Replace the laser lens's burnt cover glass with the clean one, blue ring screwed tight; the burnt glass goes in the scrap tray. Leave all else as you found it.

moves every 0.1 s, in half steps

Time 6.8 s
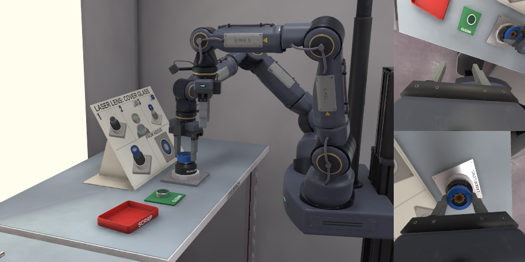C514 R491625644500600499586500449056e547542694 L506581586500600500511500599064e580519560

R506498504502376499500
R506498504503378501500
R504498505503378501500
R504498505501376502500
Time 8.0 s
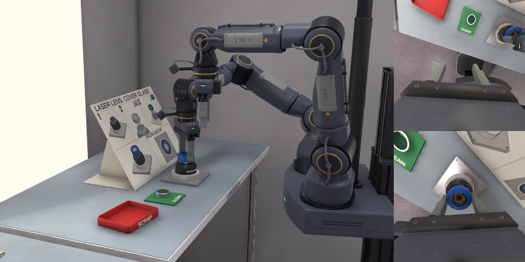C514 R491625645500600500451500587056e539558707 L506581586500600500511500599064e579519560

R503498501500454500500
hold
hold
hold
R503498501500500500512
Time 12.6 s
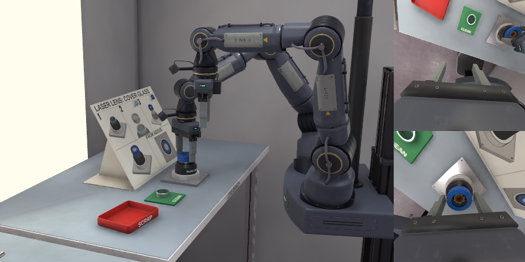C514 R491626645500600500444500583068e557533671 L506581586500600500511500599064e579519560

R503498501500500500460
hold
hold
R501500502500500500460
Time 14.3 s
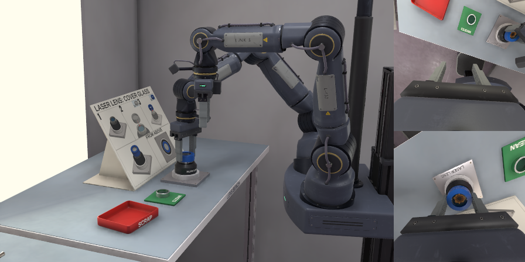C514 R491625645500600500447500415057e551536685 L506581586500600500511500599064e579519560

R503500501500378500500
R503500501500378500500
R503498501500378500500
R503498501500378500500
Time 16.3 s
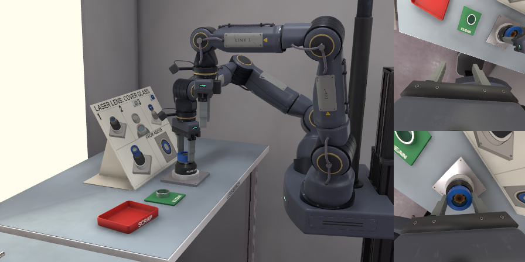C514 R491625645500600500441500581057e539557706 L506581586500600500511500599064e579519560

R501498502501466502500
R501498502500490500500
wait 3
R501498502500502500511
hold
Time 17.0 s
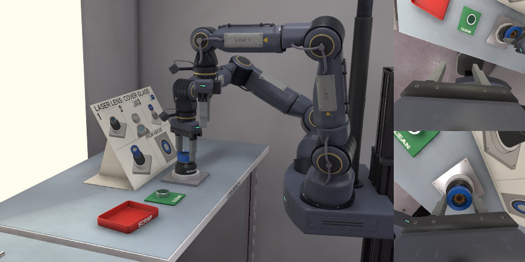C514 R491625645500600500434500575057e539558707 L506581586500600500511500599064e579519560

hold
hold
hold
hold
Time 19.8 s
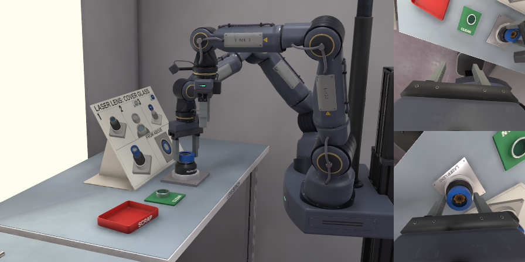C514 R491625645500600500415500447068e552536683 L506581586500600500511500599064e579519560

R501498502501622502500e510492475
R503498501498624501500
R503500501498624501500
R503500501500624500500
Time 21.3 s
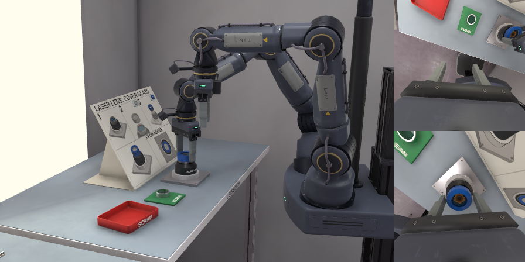C514 R491625645500600500444500583061e557533670 L506581586500600500511500599064e579519560

R503500501500500500460
R503500501501500502490
R503500501501482502490
R503500501500448500490
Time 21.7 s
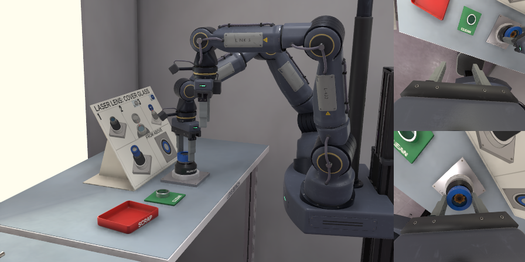C514 R491625645500600500443500582057e557533671 L506581586500600500511500599064e579519560

R503500501500416500500
R503500501500394500500
R503500501500382500500
R501500502501378502500
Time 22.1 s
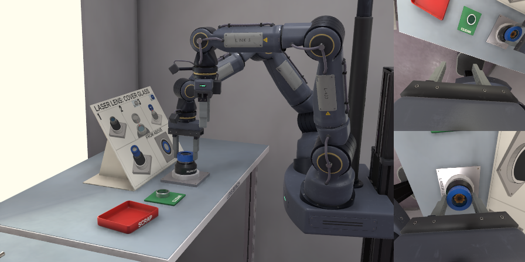C514 R491625645500600500402500522057e555533676 L506581586500600500511500599064e579519560

R501500502501374502500
R501500502500374500500
R501500502500376500500
R501500502500376500500
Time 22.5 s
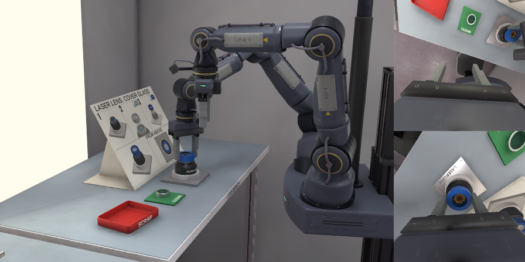C514 R491625645500600500416500446057e553535682 L506581586500600500511500599064e579519560

R501500502500378500500
R501500502500374500500
R501500502500376500500e484518533
R501500502500378500500
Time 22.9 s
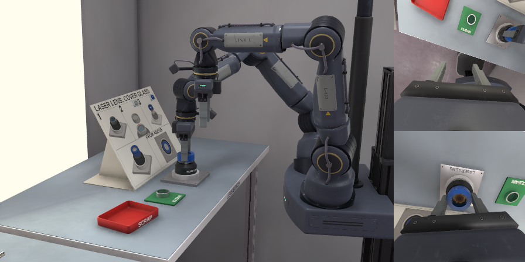C514 R491625645500600500489500401057e550538688 L506581586500600500511500599064e579519560

R501500502500378500500
R501500502500374500500
R501500502500376500500
R501500502500378500500
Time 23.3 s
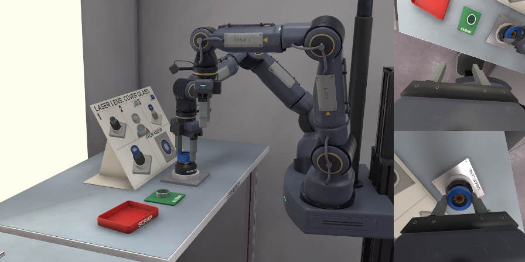C514 R491625645500600500577500436057e547542694 L506581586500600500511500599064e579519560

R501500502500376500500
R503500501500378500500e484526525
R503500501500376500500
R503500501500378500500
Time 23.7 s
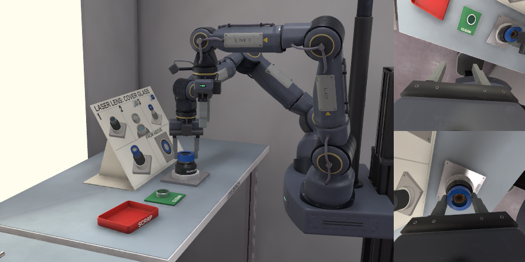C514 R491625645500600500598500520057e544546699 L506581586500600500511500599064e579519560

R503500501500376500500
R503500501500376500500
R503500501500378500500
R503500501500378500500e485530518
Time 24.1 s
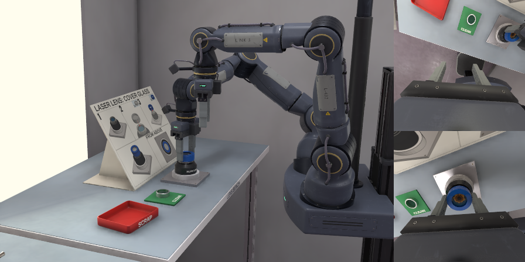C514 R491625645500600500546500589057e542551702 L506581586500600500511500599064e579519560

R503498501500378500500
R503496501500374500500
R503494501500384500500
R503494501500402500500
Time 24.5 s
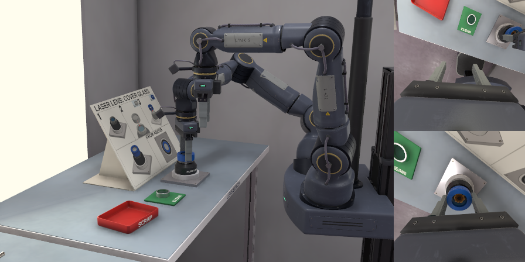C514 R491625645500600500462500593057e540556705 L506581586500600500511500599064e579519560

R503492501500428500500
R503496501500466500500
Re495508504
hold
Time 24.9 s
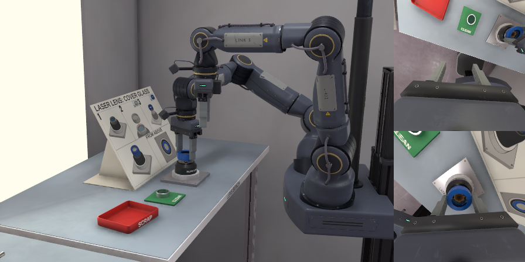C514 R491624645500600500434500575057e539557706 L506581586500600500512500599064e579519560

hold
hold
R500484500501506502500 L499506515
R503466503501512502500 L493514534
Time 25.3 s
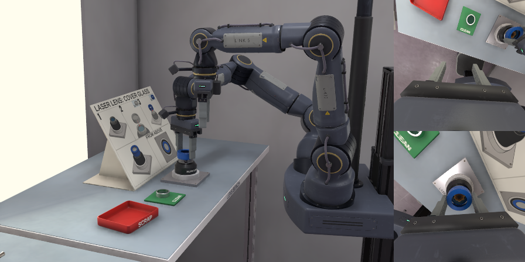C514 R491623645500600500435500576057e539557706 L505582587500600500511500599064e579519560

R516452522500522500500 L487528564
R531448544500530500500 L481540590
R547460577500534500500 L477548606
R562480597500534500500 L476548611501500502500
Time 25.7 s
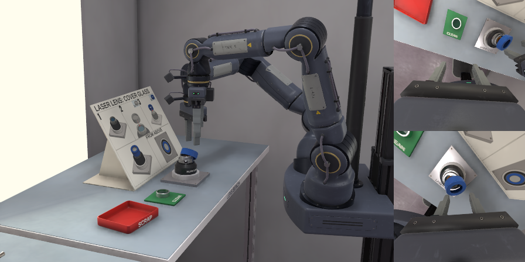C514 R498613656499600500454499589047e547549713 L501591607501600500511500599064e569520567

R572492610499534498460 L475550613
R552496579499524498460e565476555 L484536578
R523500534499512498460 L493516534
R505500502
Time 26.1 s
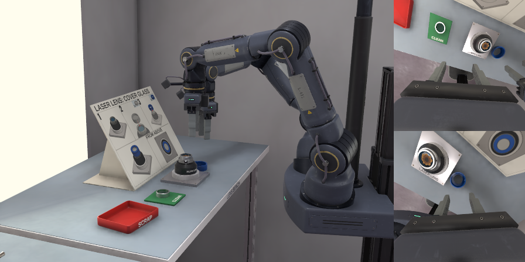C514 R506613669500600500468500595043e561543725 L498597620500600500511500599064e561523576

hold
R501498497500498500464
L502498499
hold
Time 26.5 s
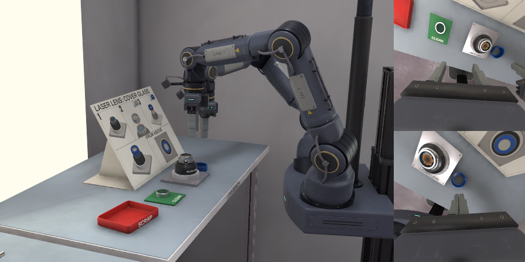C514 R506613669500600500467500594000e560544725 L498597620500600500512500599064e561522576

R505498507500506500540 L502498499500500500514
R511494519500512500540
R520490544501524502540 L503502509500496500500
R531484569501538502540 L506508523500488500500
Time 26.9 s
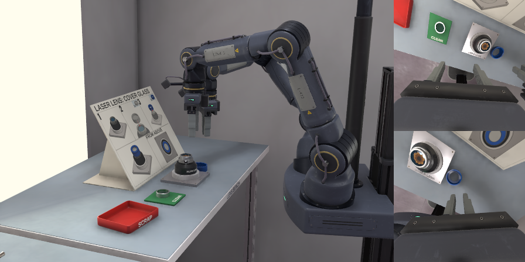C514 R509612675500600500479500598025e565541726 L498598621500600500509500600076e561523576

R541478589500548500540 L508516550500474500500
R547476600500550500540 L510526581500460500500
R548476604500550500540 L512532604500452500500
R548476604499550498500 L513536614500448500500
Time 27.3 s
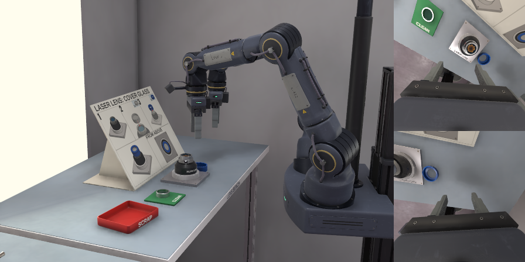C514 R517608693499600500511500599058e585533730 L499602636500600500485500599078e557524587

R545476601499550498500 L513542612501448502500
R543478597502550499500 L513550606501448502500
R536482576502542499500 L511560590501448502500
R525486553502532499500 L509572571500448500500
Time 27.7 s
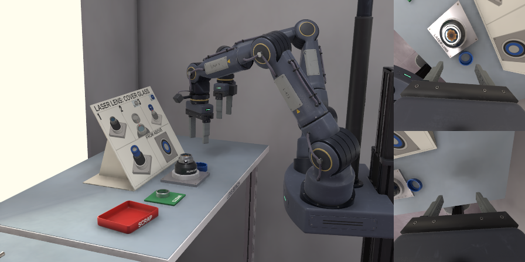C514 R526604713500600500544500590080e601526724 L502613659500600499449501586078e553530605

R514492527500518500500 L506578551502448499500
R508496510500508500500 L503582533503448501500
L504574518501454502500
L505556507501466502500
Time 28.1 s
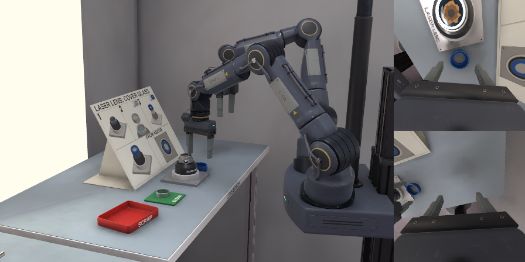C514 R528603717500600500552501586080e604524722 L503631667500600499420501560078e551536616

L502534499501480502500
L501514497502492499500
R501498497 L501502497
hold
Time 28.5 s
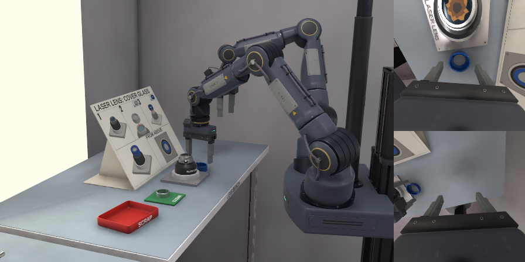C514 R527603717500600500552500586080e604524722 L503634667500600500416500555078e550538618

hold
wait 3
R500498494 L501498496
hold
hold
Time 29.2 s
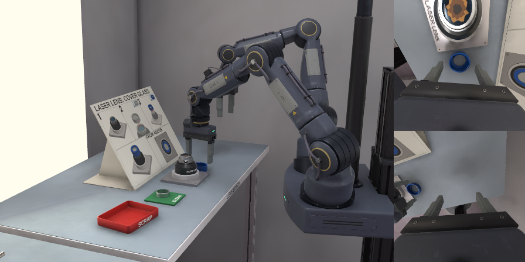C514 R527603716500600500552500586080e603525723 L502634667500600500417500555078e550538617

hold
L501514497
L501528496
L500538494
L501534496
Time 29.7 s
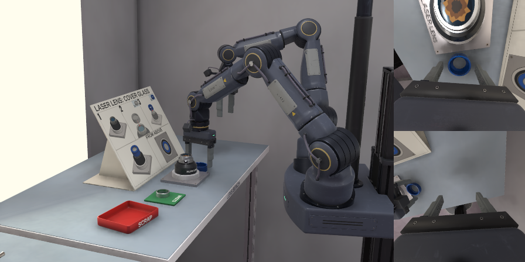C514 R527603716500600500552500586080e603525723 L502639667500600500417500555078e549540618

L503522497
hold
hold
R503498497
L501498497500500500460
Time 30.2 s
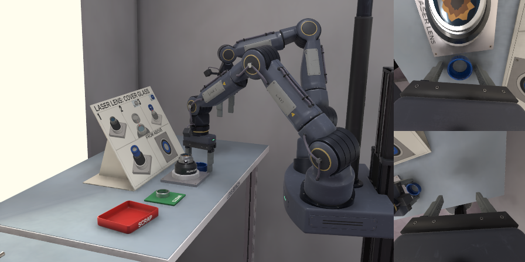C514 R527603716500600500552500586080e603524722 L502642666500600500417500555078e548541619

L501498497500500500460
L499498498501500502460
hold
L502498499500500500460
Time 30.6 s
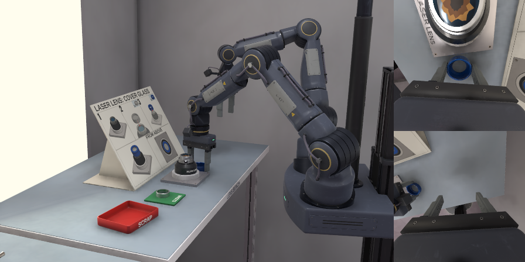C514 R527603716500600500552500586080e603524722 L502642666500600500417500555056e548540619

L502498499500500500490
L502498499500500500490
L501490497500500500490
L501480497
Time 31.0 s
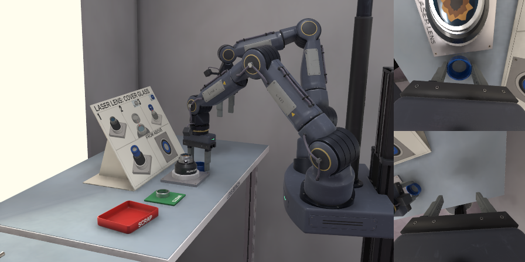C514 R527603716500600500552500586080e603524722 L502642666500600500417500555056e548540619

R500494487496500501500 L503466497504498501500
R494488472490500502500 L504450499510496498500
R487478447478502504500 L502434499524490496500
R482470426468504505500 L502422499539482490500
